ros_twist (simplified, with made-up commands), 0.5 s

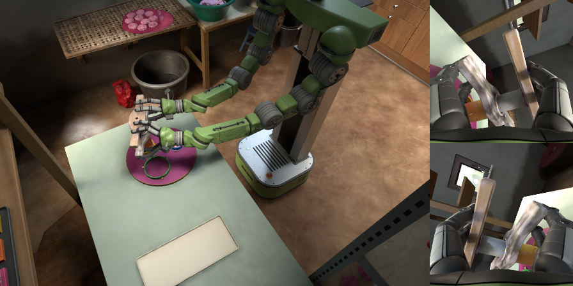R 785 -115 183, 93 -37 -4, -17 -34 -93, 99, tips 21 -46 148, 18 68 145, -18 54 148, -18 -61 146. L 850 23 182, 87 -50 -3, -16 -35 92, 101, tips 21 45 148, 18 -71 145, -18 -56 148, -18 61 146. Base. Camera 921 764 1071, -30 -52 -80, -87 49 0

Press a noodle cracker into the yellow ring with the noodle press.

right_twist: {linear: {x: 0.002, y: -0.010, z: 0.002}, angular: {x: 0.08, y: -0.04, z: 0.00}}
right_gripper: {position: 0.083}
right_thumb: {thumb_x: -0.001, thumb_y: -0.011, thumb_z: 0.003}
right_index: {index_x: 0.000, index_y: 0.011, index_z: 0.005}
right_middle: {middle_x: 0.000, middle_y: 0.013, middle_z: 0.005}
right_ring: {ring_x: 0.000, ring_y: -0.012, ring_z: 0.006}
left_twist: {linear: {x: 0.006, y: 0.003, z: 0.004}, angular: {x: -0.08, y: 0.03, z: 0.02}}
left_gripper: {position: 0.085}
left_thumb: {thumb_x: -0.001, thumb_y: 0.011, thumb_z: 0.003}
left_index: {index_x: 0.000, index_y: -0.013, index_z: 0.004}
left_middle: {middle_x: 0.000, middle_y: -0.012, middle_z: 0.004}
left_ring: {ring_x: 0.000, ring_y: 0.012, ring_z: 0.006}
cmd_vel: {linear: {x: 0.000, y: 0.000}, angular: {z: 0.000}}
